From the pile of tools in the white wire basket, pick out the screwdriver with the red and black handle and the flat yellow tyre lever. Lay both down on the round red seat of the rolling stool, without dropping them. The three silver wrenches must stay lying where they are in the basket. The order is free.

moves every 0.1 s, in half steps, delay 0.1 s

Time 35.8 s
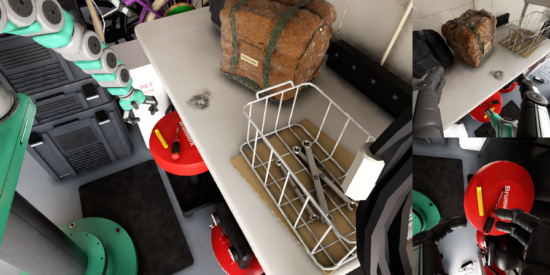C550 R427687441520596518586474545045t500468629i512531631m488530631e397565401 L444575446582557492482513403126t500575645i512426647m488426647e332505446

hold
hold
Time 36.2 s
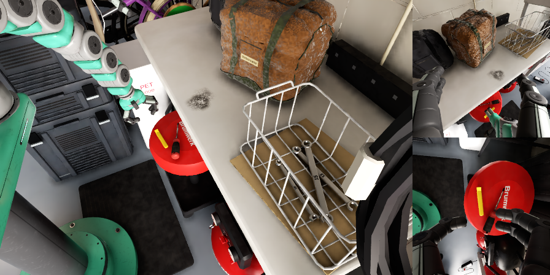C550 R427687441520596518586474545045t500468629i512531631m488530631e397565401 L444575446582557492482513403126t500575645i512426647m488426647e332505446

hold
hold
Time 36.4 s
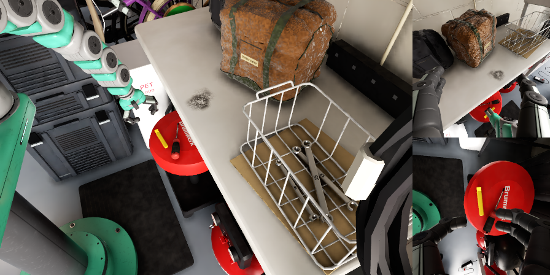C550 R427687441520596518586474545045t500468629i512531631m488530631e397565401 L444575446582557492482513403126t500575645i512426647m488426647e332505446

hold
hold
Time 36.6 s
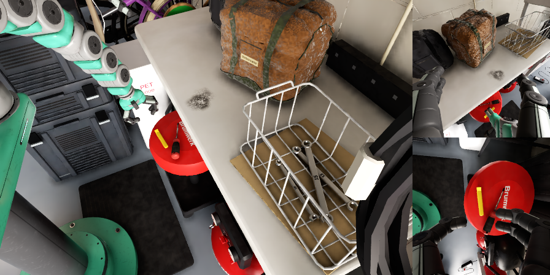C550 R427687441520596518586474545045t500468629i512531631m488530631e397565401 L444575446582557492482513403126t500575645i512426647m488426647e332505446

done
